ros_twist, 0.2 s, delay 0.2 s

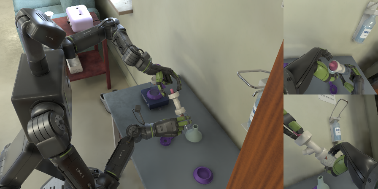R 567 -98 171, 85 39 -37, 53 -54 65, 44, tips 14 17 124, 23 76 125, 6 76 125, -10 42 56, -22 42 51. L 529 -9 273, 26 -66 -70, -94 -33 -4, 58, tips 15 -10 125, 23 -84 125, 7 -84 126, -10 -40 66, -22 -39 59. Base. Camera 242 -893 1095, 13 73 -68, 98 -17 0

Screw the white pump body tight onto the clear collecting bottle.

right_twist: {linear: {x: -0.001, y: 0.004, z: -0.002}, angular: {x: 0.19, y: -0.41, z: -0.52}}
right_gripper: {position: 0.029}
right_thumb: {thumb_x: 0.000, thumb_y: 0.000, thumb_z: 0.000}
right_index: {index_x: 0.000, index_y: 0.000, index_z: 0.000}
right_middle: {middle_x: 0.000, middle_y: 0.000, middle_z: 0.000}
right_ring: {ring_x: 0.000, ring_y: 0.000, ring_z: 0.000}
right_little: {little_x: 0.000, little_y: 0.000, little_z: 0.000}
left_twist: {linear: {x: -0.002, y: -0.003, z: 0.000}, angular: {x: -0.59, y: 1.15, z: 1.45}}
left_gripper: {position: 0.058}
left_thumb: {thumb_x: 0.000, thumb_y: 0.000, thumb_z: 0.000}
left_index: {index_x: 0.000, index_y: 0.000, index_z: 0.000}
left_middle: {middle_x: 0.000, middle_y: 0.000, middle_z: 0.000}
left_ring: {ring_x: 0.000, ring_y: 0.000, ring_z: 0.000}
left_little: {little_x: 0.000, little_y: 0.000, little_z: 0.000}
cmd_vel: {linear: {x: 0.000, y: 0.000}, angular: {z: 0.00}}
